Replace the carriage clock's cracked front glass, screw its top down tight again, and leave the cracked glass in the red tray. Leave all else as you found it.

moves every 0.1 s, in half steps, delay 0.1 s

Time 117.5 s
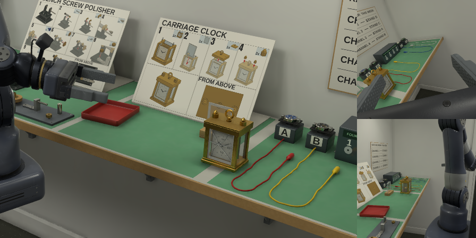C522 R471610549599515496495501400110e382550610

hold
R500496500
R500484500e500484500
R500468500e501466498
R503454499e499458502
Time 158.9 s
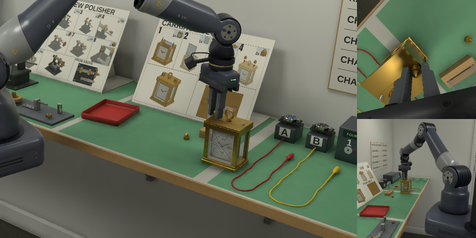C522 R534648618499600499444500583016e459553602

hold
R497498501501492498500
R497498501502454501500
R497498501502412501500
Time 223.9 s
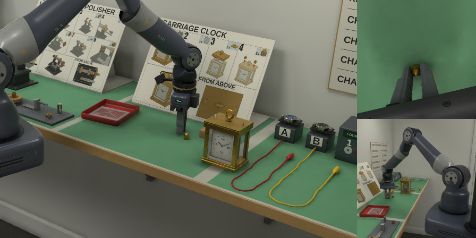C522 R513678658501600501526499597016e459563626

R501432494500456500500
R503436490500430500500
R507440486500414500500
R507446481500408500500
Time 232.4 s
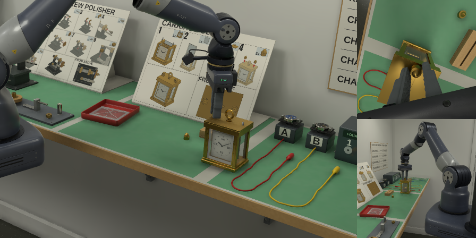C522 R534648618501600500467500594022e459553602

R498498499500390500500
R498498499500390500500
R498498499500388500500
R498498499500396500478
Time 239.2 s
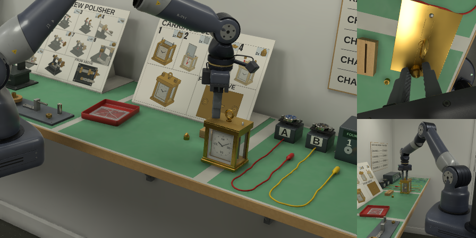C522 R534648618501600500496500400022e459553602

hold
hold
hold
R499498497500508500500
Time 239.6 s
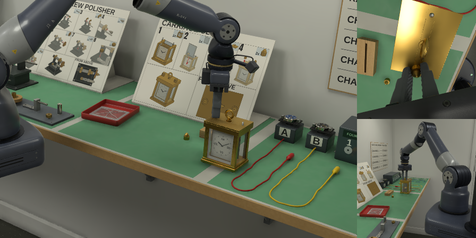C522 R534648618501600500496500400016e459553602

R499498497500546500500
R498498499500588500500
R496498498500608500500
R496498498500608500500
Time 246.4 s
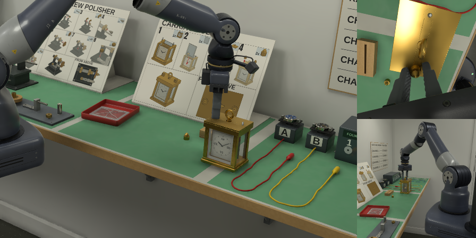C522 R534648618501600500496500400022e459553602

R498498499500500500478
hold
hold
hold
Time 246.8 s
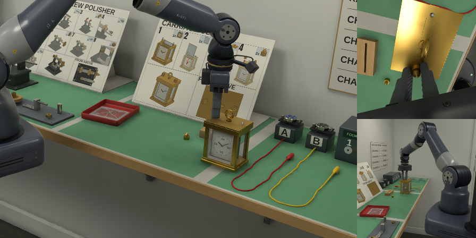C522 R534648618501600500496500400016e459553602

R499498497500508500500
R499498497500546500500
R499498497500588500500
R499498497501606498500
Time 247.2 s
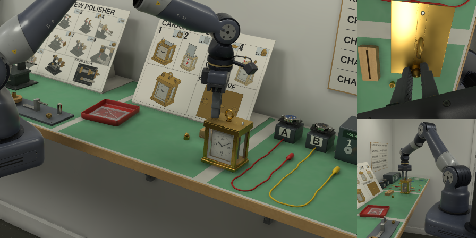C522 R534648618501600500473500404016e459553602

R497498496501610498500
R496498498500612500500
R498498499500612500500
R498498499500612500500
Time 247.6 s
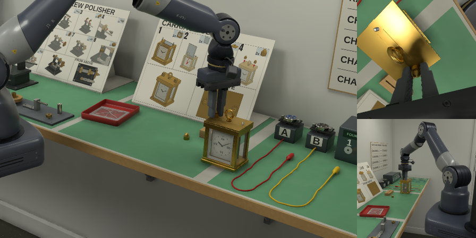C522 R534648618501600501411501454016e459553602

R498498499500612500500
R498498499500608500500
R498498499500610500500
R498498499500610500500
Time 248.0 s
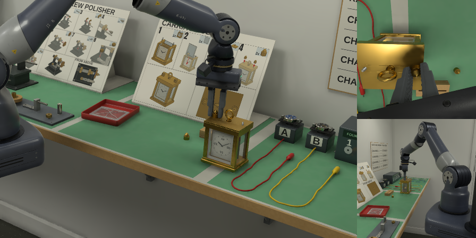C522 R534648618501600501406501535016e459553602

R500498500500610500500
R500498500500610500500
R500498500500608500500
R500498500500610500500
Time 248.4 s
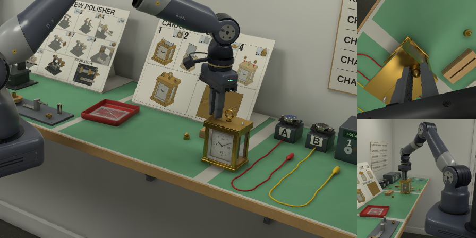C522 R534648618501600501472500596016e459553602

R500498500500610500500
R500498500500610500500
R500498500498610499500
R501498498498612499500
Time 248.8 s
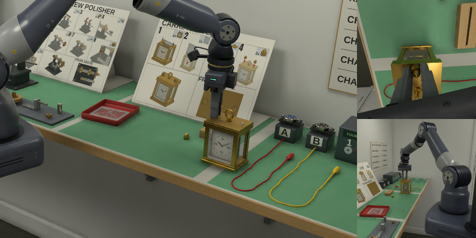C522 R534648618501600501542499591016e459553602

R501498498500612500500
R500498500501612498500
R499498502501610498500
R499498502500610500500
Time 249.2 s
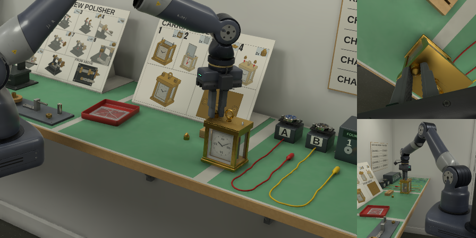C522 R534648618501600500598499520016e459553602

R500498500500610500500
R501498498499612497500
R501498498499612497500
R501498498500610500500
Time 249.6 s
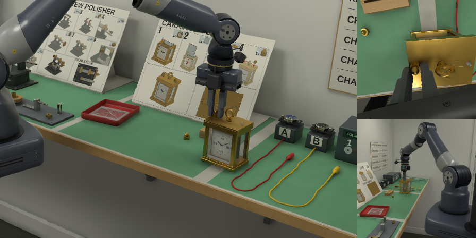C522 R534648618501600500586499450016e459553602

R502498496500602500500
R499500493498566499500
hold
hold
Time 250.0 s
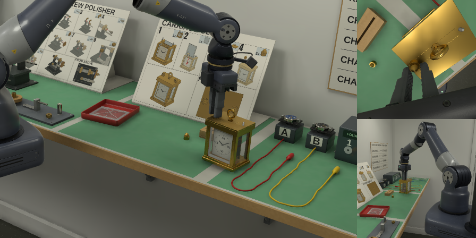C522 R534648619501600501544501410016e459553602

hold
R502500492498502499512
hold
R502500492498500499500
R499500497
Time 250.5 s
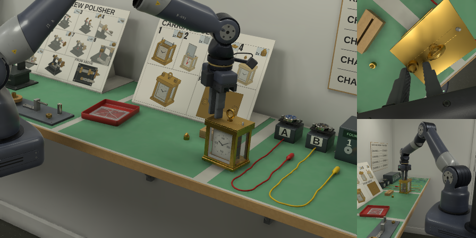C522 R534648618501600501542500409027e459553602

R499486497
R499462497
R496446503500494500500
R489446513500486500500
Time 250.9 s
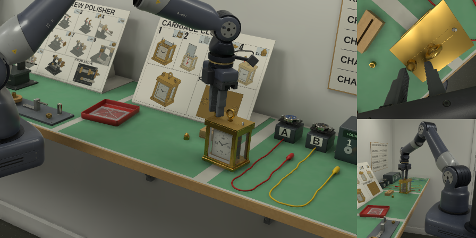C522 R534645618501600500543500410028e458552602

R482464527500464500500
R476484539500436500500
R473498545500418500500
R474504543500410500500
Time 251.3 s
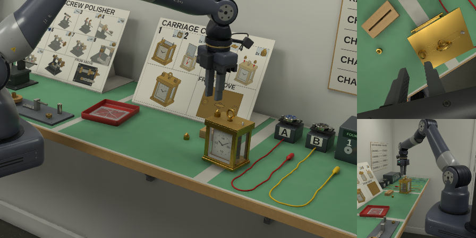C522 R531637623501600500566500425028e454548604

R475510541502408501500
R475514541502406501500
R476518539500408500500
R476520539500406500500
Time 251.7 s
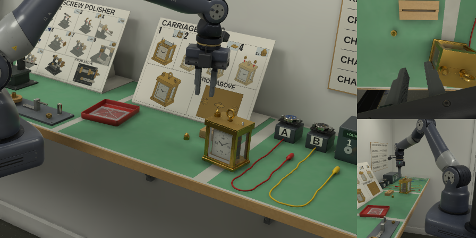C522 R526639632501600501599499484028e452547608

R478526536500406500500
R479530532502406501500
R482536527502408501500
R486538524500406500500
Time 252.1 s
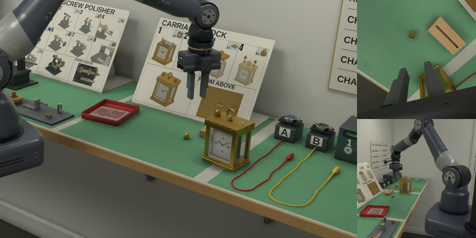C522 R521645641501600500585499552028e451548612

R487542522500406500500
R487544516500408500500
R489546513500408500500
R493544510502410501500
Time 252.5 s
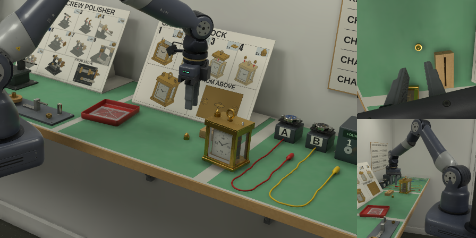C522 R518656646501600500523499597028e453551617

R495544506502418501500
R496542504500432500500
R496538503500452500500
R497534501500472500500
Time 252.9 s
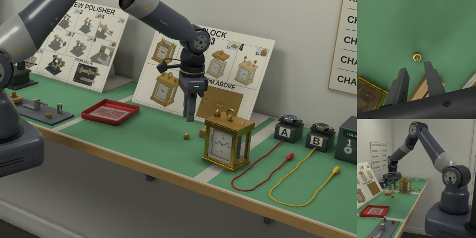C522 R517664647501600501471500596028e456555618

R498524499501486498500
R498510499
hold
hold
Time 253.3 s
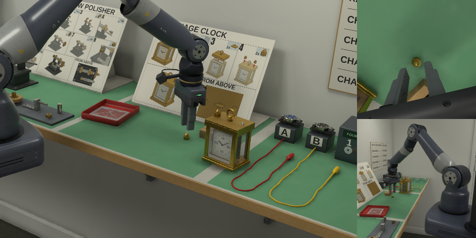C522 R517670648501600501458500591028e458557619

R501514498
R501528498
R501530498
R500524500500498500500
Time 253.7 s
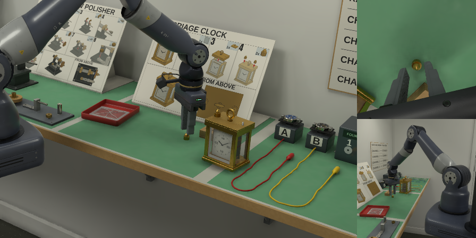C522 R517675648501600501458500591028e460560620

R498522499
R498520499500500500500
hold
R498502499
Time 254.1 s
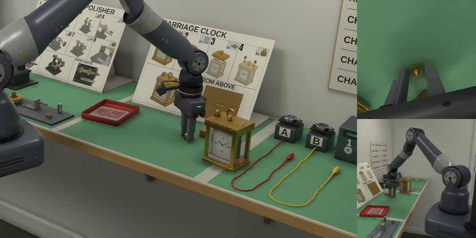C522 R517679648501600501458500591028e461562621

R498500499500500500472
hold
hold
hold
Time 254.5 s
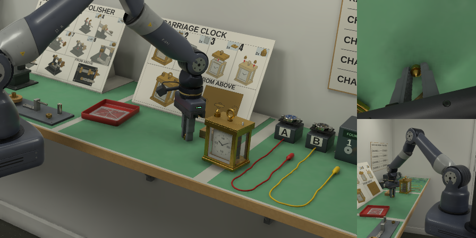C522 R517679648501600500458500591016e461563621

hold
hold
R499470497500496500500
R502440496500490500500
R503424495500470500500
